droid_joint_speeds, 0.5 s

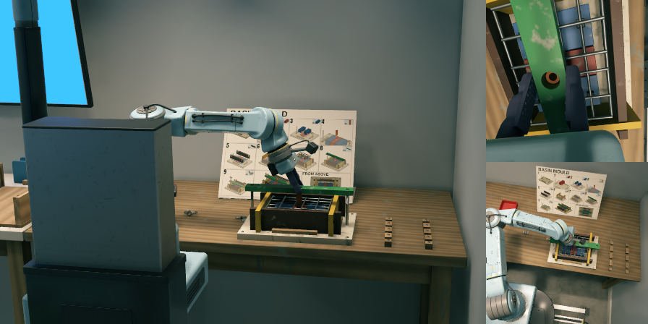R joints -23 79 -98 120 59 75 150, 429 -294 121, 0 -45 -89, -100 0 0, 31. Torso joints 483. Base. Camera -1351 -539 631, 95 21 -24, 21 -98 -2

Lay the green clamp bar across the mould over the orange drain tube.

[0.01, 0.09, 0.08, 0.03, 0.15, -0.03, -0.02, 1.00, 0.000, 0.000, 0.000, 0.000]
